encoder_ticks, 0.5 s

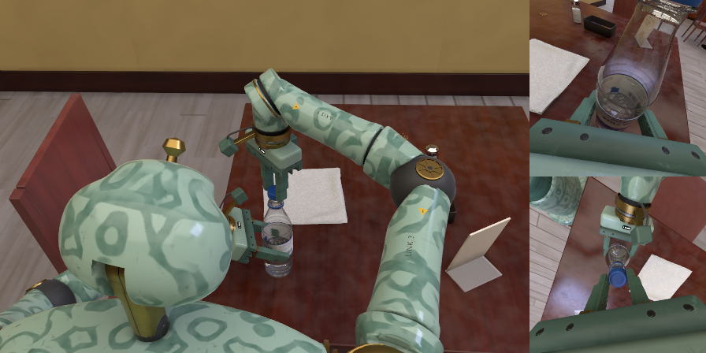R joints 112 20 -86 79 -125 122 -113, 567 -86 236, -1 0 -100, 75 66 0, 31. L joints 60 16 -58 86 -121 54 -45, 567 -89 77, 21 -84 -51, -97 -25 0, 61. Torso joints 224. Camera -182 -171 931, 74 10 -66, 9 -99 -5
3321,2272,1072,2951,626,3437,759,31,2727,2228,1392,3027,669,2661,1536,61,224

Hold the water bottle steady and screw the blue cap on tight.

3308,2275,1071,2960,622,3426,770,26,2727,2228,1392,3028,669,2661,1537,56,224
